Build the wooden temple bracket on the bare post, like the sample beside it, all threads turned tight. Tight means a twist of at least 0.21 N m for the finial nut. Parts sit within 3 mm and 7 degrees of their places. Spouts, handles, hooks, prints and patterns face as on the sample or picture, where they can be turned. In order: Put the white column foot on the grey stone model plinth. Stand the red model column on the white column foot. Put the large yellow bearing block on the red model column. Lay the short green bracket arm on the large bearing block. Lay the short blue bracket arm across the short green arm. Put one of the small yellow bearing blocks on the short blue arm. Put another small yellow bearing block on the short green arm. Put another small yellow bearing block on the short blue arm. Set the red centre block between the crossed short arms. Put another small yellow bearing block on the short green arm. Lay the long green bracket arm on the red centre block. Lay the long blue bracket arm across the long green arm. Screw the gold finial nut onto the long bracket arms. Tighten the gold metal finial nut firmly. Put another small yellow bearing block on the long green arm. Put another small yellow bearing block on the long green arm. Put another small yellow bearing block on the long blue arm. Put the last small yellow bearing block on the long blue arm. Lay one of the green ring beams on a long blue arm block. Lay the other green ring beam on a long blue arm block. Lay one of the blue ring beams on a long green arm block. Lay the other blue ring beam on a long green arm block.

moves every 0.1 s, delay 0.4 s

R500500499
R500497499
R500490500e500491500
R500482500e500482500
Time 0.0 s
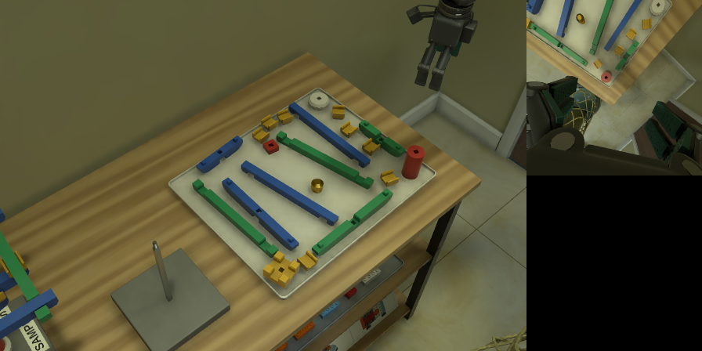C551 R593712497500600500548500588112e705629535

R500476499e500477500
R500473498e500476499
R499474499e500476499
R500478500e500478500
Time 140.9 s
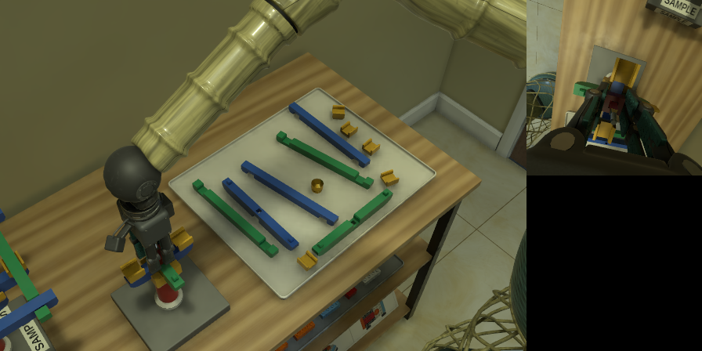C551 R453737399500600501435499576030e541626462

R500502499
R500501499501500500510
R500500499501500500507
R500500499500500500500
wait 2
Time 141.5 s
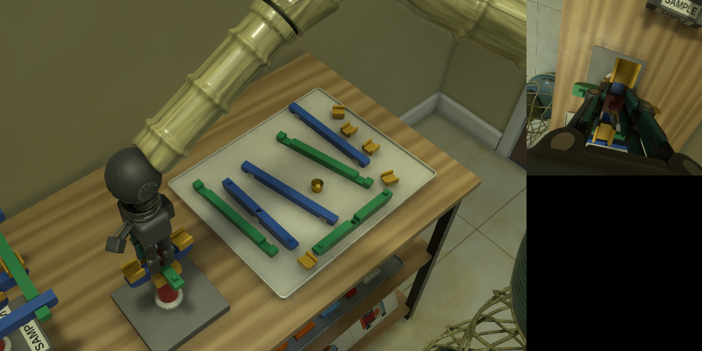C551 R453738399500600501435499576030e540626462

hold
hold
R500490500
R501480500500500500509
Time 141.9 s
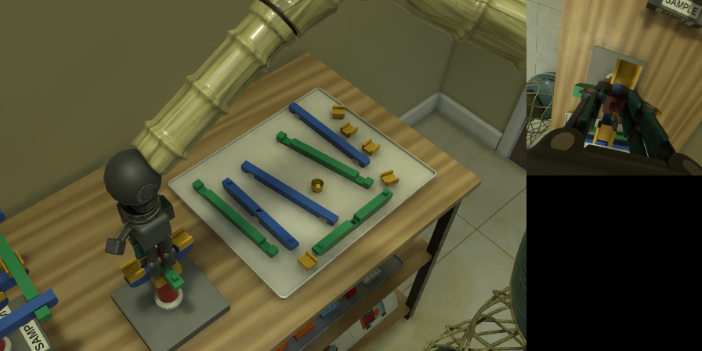C551 R453738398500600501435499576037e540626461

R506470501e509483507
R513465503e513478511
R521469507e517474516
R529481510
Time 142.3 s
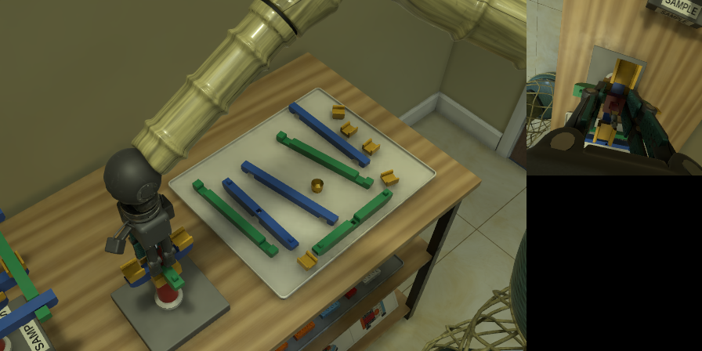C551 R453738398500600501435499576037e541625461

R537497512
R542511513
R543522514e514491523
R542527513
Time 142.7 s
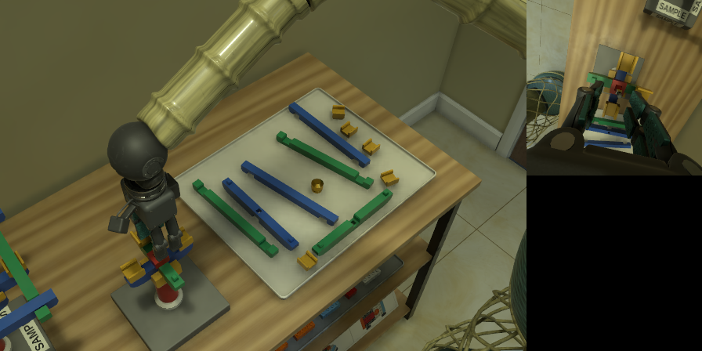C551 R458723400500600501435499576046e546616466

R540530513
R540530513499499499500
R540531512e506501514
R540533513e504502511
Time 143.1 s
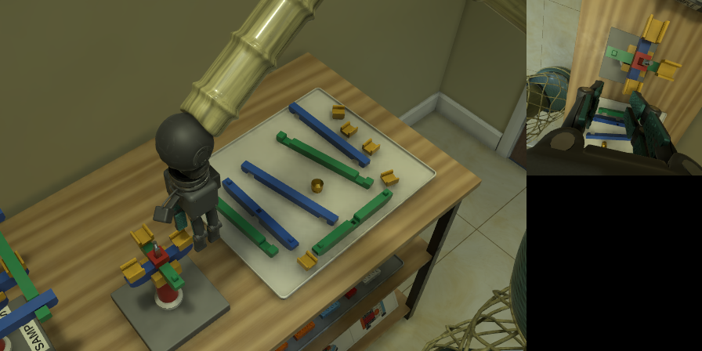C551 R475726406499600501435499576046e554608475

R539532513e503501507
R539532512e502501505
R539531512e501501502
R537530512e499501499
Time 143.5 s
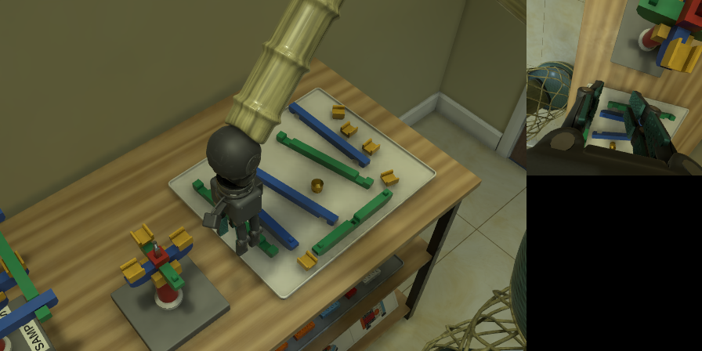C551 R491738411500600501435500576046e557606481

R533527511e498501498
R529524509e497502496
R523521507
R518519506
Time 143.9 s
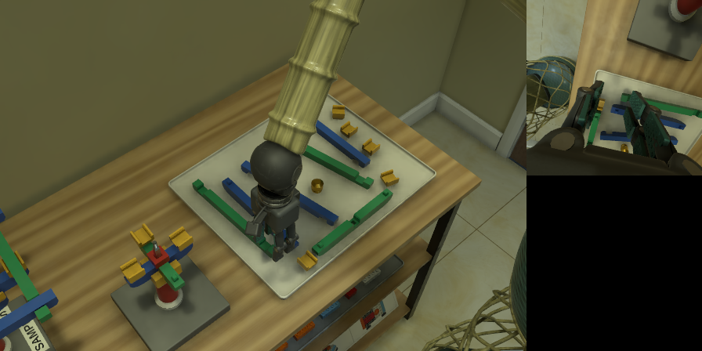C551 R510754417500600500435500576046e558607483

R511519503
R505520501
R501517500e491512497
R500511500
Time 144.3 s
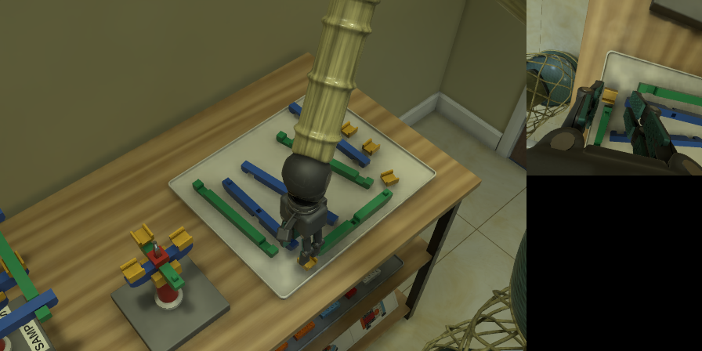C551 R523765421500600500435500576046e557607481

R500505500
R500502500
hold
R500501500
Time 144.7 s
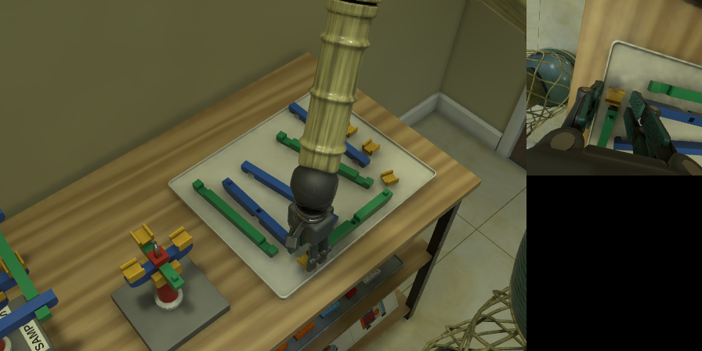C551 R526773422501600500435500576046e553611478

hold
hold
hold
R499507500
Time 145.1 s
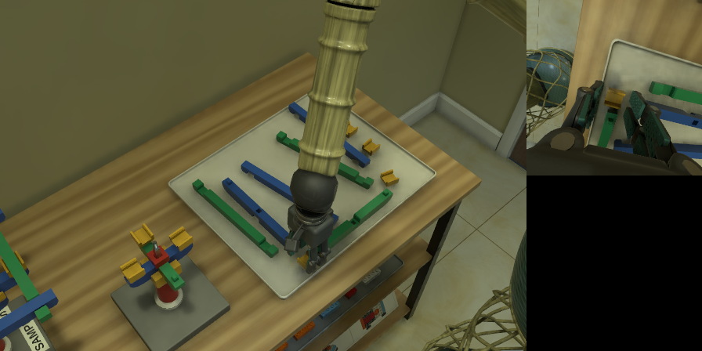C551 R526774422501600500435500576046e552613478

R499514501500499501500
R500515501
R500511501500500500500
R500506500
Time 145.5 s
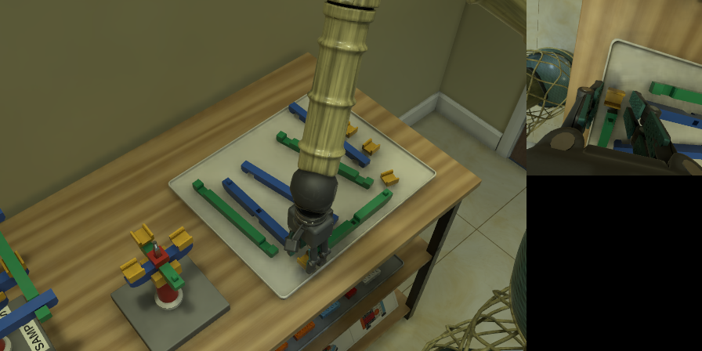C551 R526775422500600500435500576046e552613478

hold
hold
R500500499500500500476
hold
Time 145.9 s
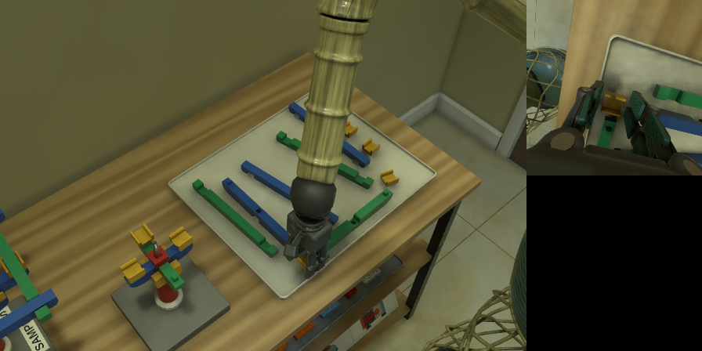C551 R526781423500600500434500575046e549616475

hold
R500499500
hold
hold
hold
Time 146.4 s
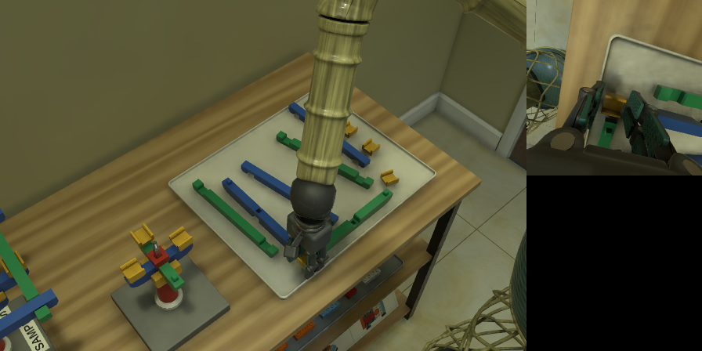C551 R526781423500600500434500575034e549617475

R500490500
R500479500e511487509
R497468497e516482514
R491461495e518480514
R480463489e513486510
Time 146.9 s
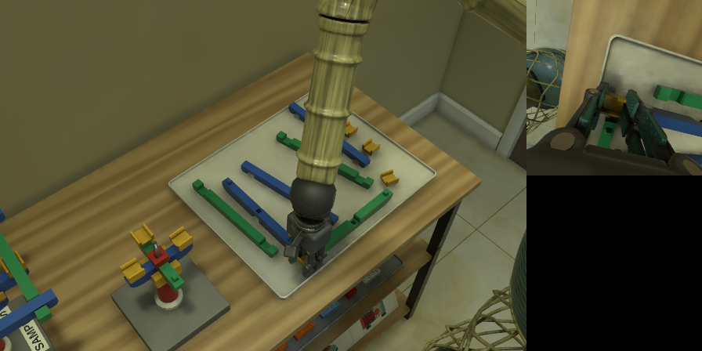C551 R526780423500600500434500575032e549617475

R470468484e506494506
R464473480
R460473479
R459473478e495504494
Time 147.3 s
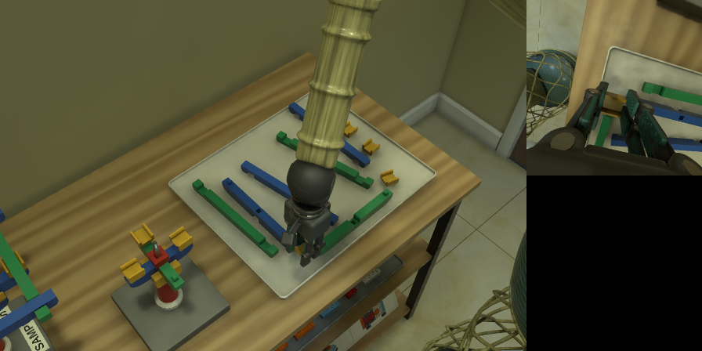C551 R523766421500600500434500575032e555609479

R458472477500501501500e493505491
R458473477
R459473478
R459473478
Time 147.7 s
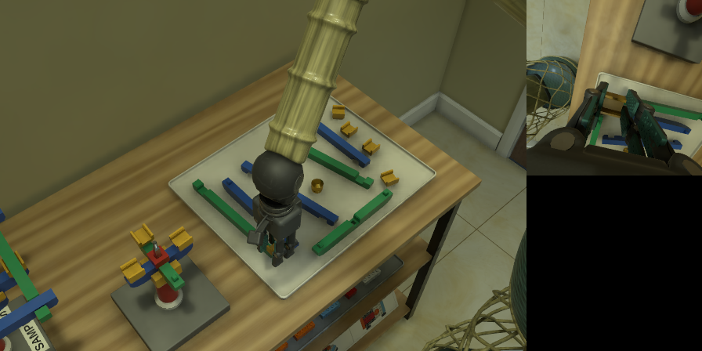C551 R507754413501600500434500575032e556608479

R460472477e490507485
R460473479500501500500
R462475480
R466478482
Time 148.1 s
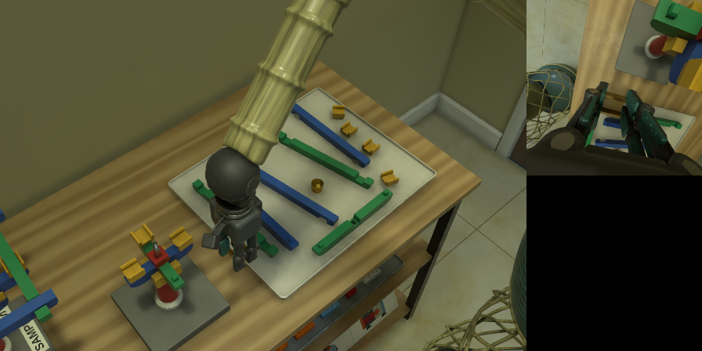C551 R488742403500600500435500576032e553609474

R471481483
R477487487
R483494491
R490504495e495509496
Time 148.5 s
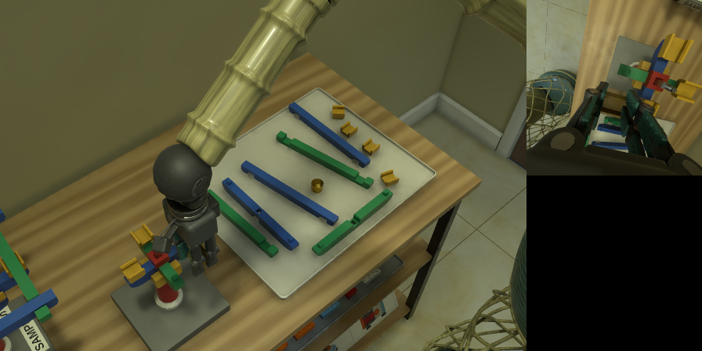C551 R471730394501600501436500577032e548612467

R495512497
R499514499
R500511500
R500506500
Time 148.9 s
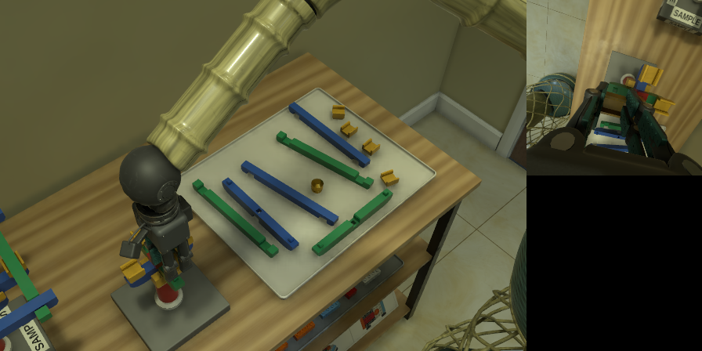C551 R463726389501600501436500577032e545615459

R500503500
hold
hold
hold
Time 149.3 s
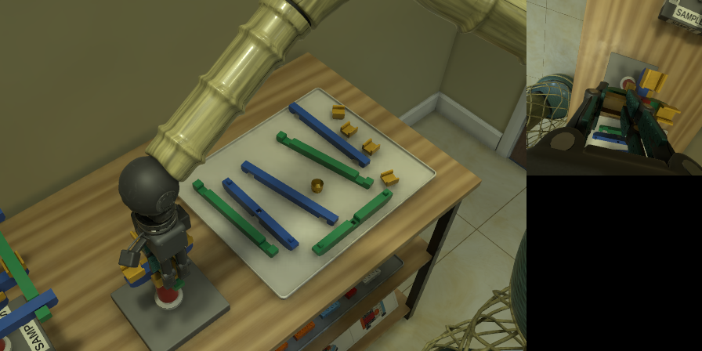C551 R461731388500600500436500576032e543619459

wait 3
R500500500
hold
hold
R500501500
R500503500
R500505501
R500505501501501500500
R501504500
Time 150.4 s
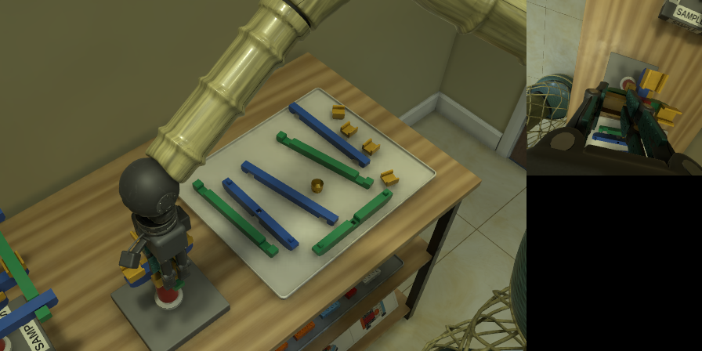C551 R461732388500600501436500577032e543619458

R501504499
R500504499
R500505500
R500505500
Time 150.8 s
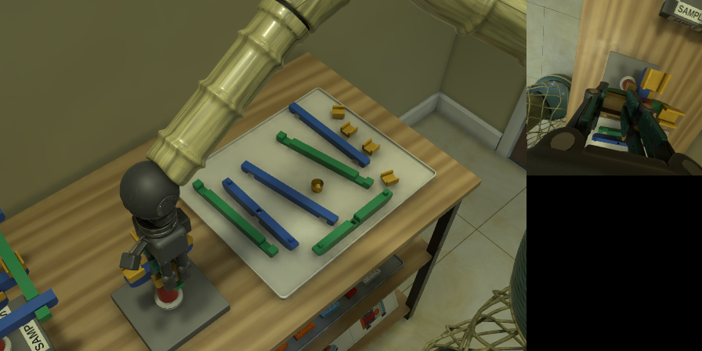C551 R461734389500600501436499577032e542620458

R500505500
R500507500
R499508500
hold
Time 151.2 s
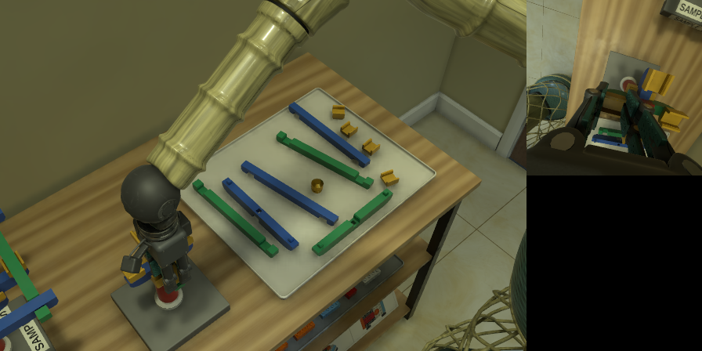C551 R461735388500600501436499577032e542620457

R500506501
hold
hold
R500503501
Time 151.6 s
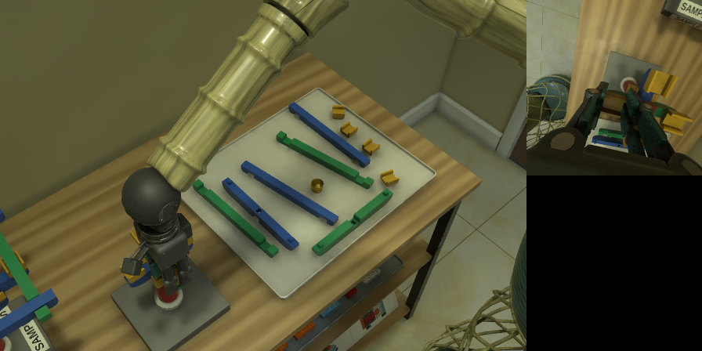C551 R461737388500600501436499577032e541621457

R500501501500500499510e499504504
R500500501500500499507
R500500500
hold
hold
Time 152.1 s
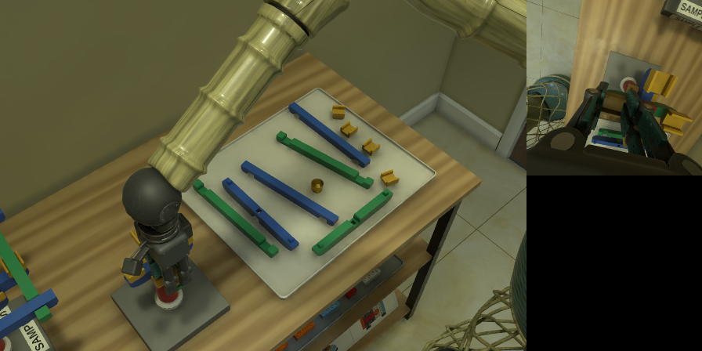C551 R462737388500600501436499577032e541621457

hold
hold
R500490500
R501479500
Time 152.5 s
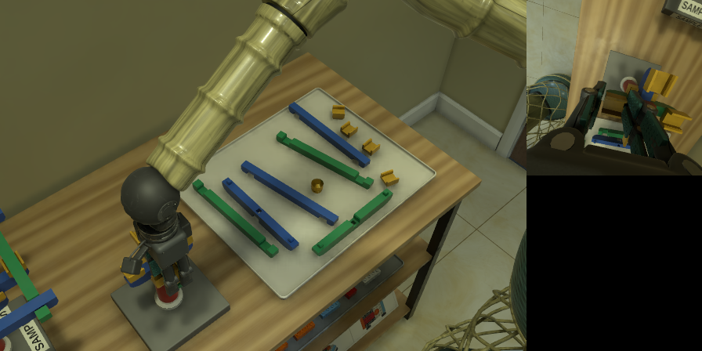C551 R461737389501600501436500577039e541622458

R503469501
R508469505
R516481511e513483517
R526497517e514487524
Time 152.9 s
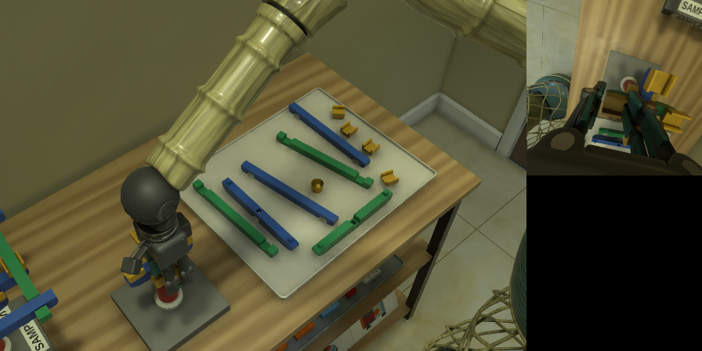C551 R461736388501600501436500577039e542621458

R535511523499499500500
R540518526
R543521527
R544522528e516492527
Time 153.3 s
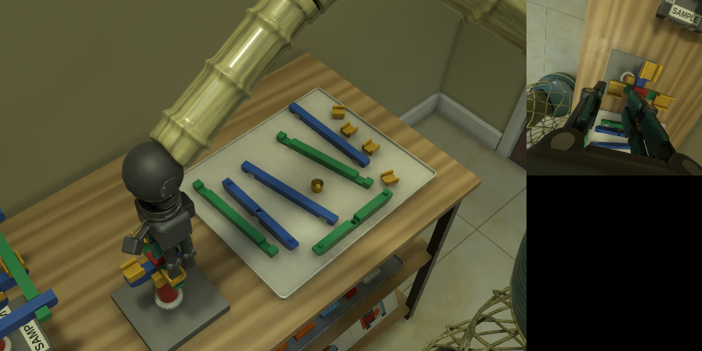C551 R465724391500600502436499577039e546613462

R543521529500499499500e516494527
R543522529e515495524
R543521528e515494522
R543521527e515494520
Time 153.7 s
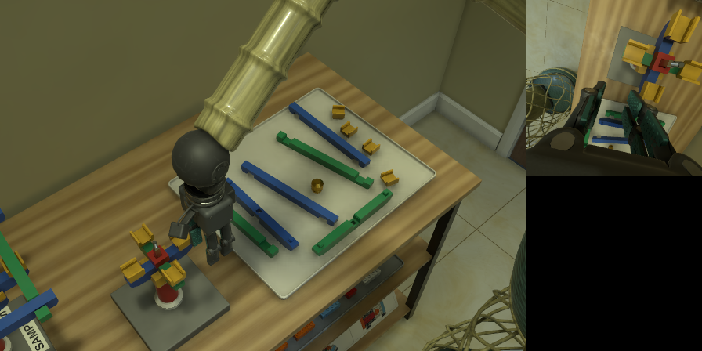C551 R482731402500600501436499577039e553607473

R543521528e514495519
R543521528500499499488e514496518
R542521528e513496516
R543522528e512497514
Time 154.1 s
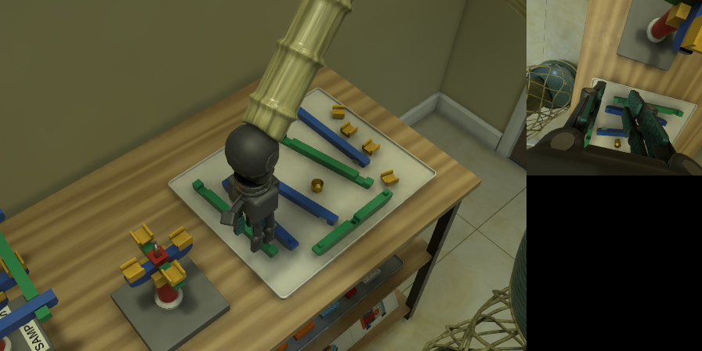C551 R498739413500600500435500576039e560604484

R543521528e511497513
R542521527e510498512
R541520527500499500500e509499511
R539519526e508500510
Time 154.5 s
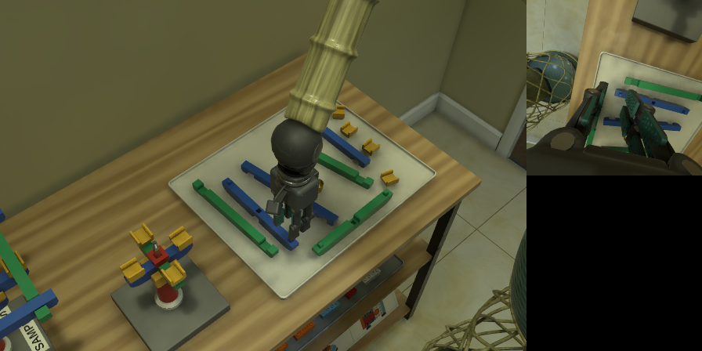C551 R519749427500600500434500575027e567602492

R535517522e506501509
R530515519e505504509
R523514515e502506508
R518514512e499509508
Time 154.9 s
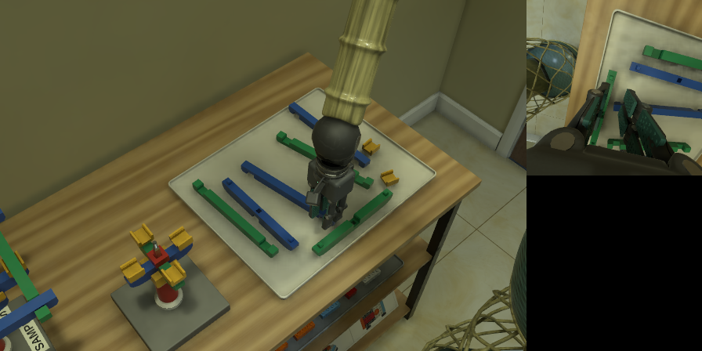C551 R538759439500600500434501575027e572601497

R512516507e495513506
R505518503e491517504
R502516501e491516502
R500512501e493511501
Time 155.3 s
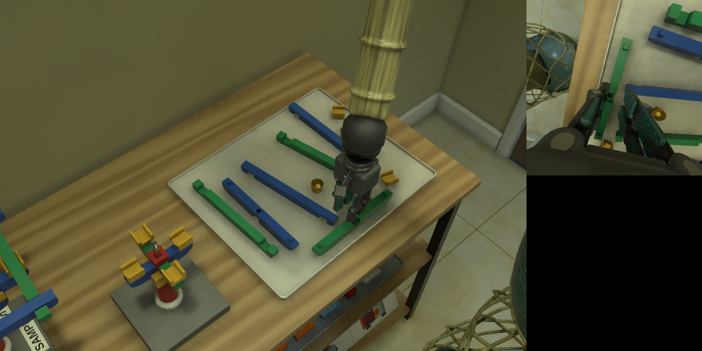C551 R551765447500600499434501575027e574602502

R500507500e496507501
R500503499e498504501
R500501499500499500500e499501500
R500500500e500500500
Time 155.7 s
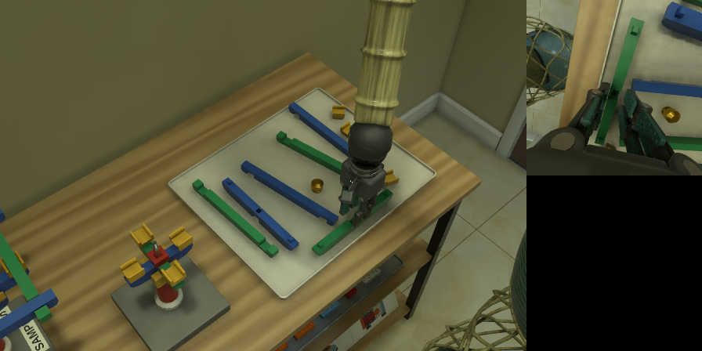C551 R554773450501600500434501575027e571608504

hold
hold
hold
R500507499
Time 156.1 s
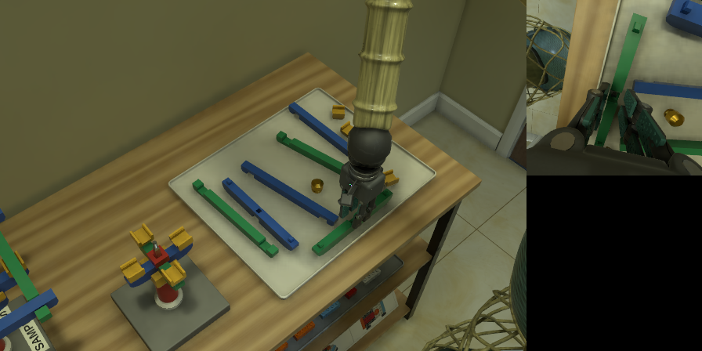C551 R554775449501600500433501574027e570610504

R500514499
R500516499
R500512500501500501500
R500506500
hold
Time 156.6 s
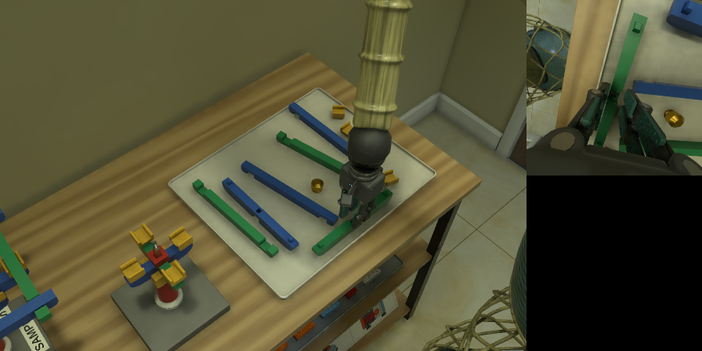C551 R554775450501600500433501574027e569611504

hold
R500500500500500500483
hold
hold
